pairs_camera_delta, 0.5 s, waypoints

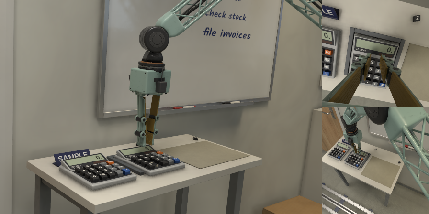R -52 108 1380, -8 98 19, 67 -8 73, 28. Base. Camera 1248, 8 -98 -19

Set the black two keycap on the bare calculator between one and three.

position x=-26 y=-14 z=+173 rotation rx=+1.0 ry=-12.9 rz=-2.8 | base forward=+0 left=+0 turn_left=+0.0
